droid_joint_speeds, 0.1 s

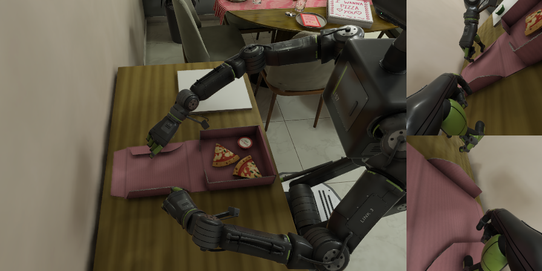R joints 72 13 -85 49 90 -24 -42, 700 -4 820, 43 6 -90, 42 87 26, 35, tips 17 13 112, 15 82 113, 6 44 74, -10 40 66, -22 40 59. L joints 46 37 -30 70 85 -64 -63, 616 242 851, 30 -14 -94, -40 88 -26, 36, tips 15 -12 112, 15 -82 113, 6 -43 75, -10 -40 66, -21 -39 60. Torso joints 372. Base. Camera 554 612 1683, -2 -62 -78, -100 2 1

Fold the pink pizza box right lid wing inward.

[0.00, 0.00, 0.01, -0.01, 0.02, 0.00, -0.03, 0.62, 0.000, 0.000, 0.000, 0.000, 0.000, 0.000, 0.000, 0.000, 0.000, 0.000, 0.000, 0.000, 0.000, 0.000, 0.000, -0.17, 0.12, 0.24, -0.14, 0.36, -0.11, -0.07, 0.63, 0.000, 0.000, 0.000, 0.000, 0.000, 0.000, 0.000, 0.000, 0.000, 0.000, 0.000, 0.000, 0.000, 0.000, 0.000, 0.000, 0.000, 0.000, 0.00]
